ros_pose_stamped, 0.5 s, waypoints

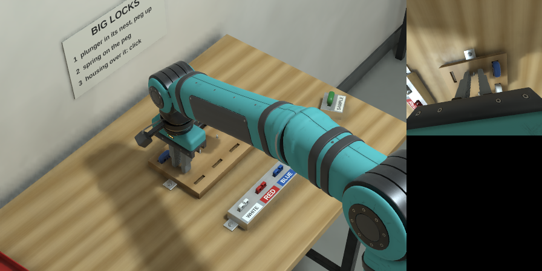R 698 130 36, 0 0 -100, 92 40 0, 18. Camera -210 479 1141, 63 -28 -72, -43 -90 -3
pose: {position: {x: 0.6980, y: 0.1305, z: 0.0364}, orientation: {x: 0.547, y: 0.837, z: -0.001, w: 0.001}}
gripper: {position: 0.0179}

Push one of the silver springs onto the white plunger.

pose: {position: {x: 0.6980, y: 0.1300, z: 0.0355}, orientation: {x: 0.547, y: 0.837, z: -0.001, w: 0.002}}
gripper: {position: 0.0020}
